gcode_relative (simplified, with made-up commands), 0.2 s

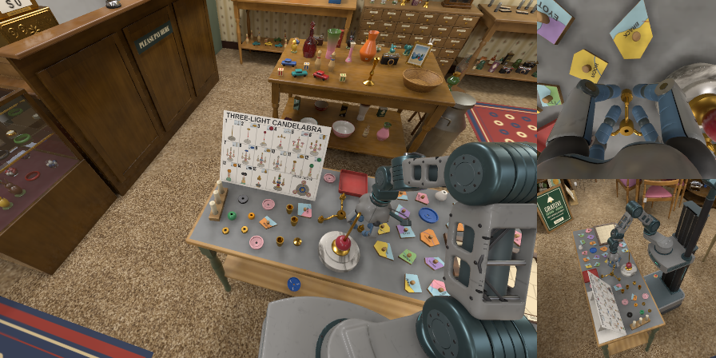R 470 -108 42, -1 0 -100, -14 99 0, 35, tips 0 -26 158, 28 0 158, 0 28 157, -27 0 158. Base. Head 8 50. Camera 16 174 789, 64 9 -77, 14 -99 0

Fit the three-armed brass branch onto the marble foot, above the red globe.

G91 G1 X-0.4 Y0.4 Z-15.5 A0.0 B0.0 C0.0 S25.0
M100 (thumb) 0.0 3.8 0.0
M100 (index) -3.0 0.0 0.0
M100 (middle) 0.0 -3.0 0.0
M100 (ring) 3.6 0.0 0.0
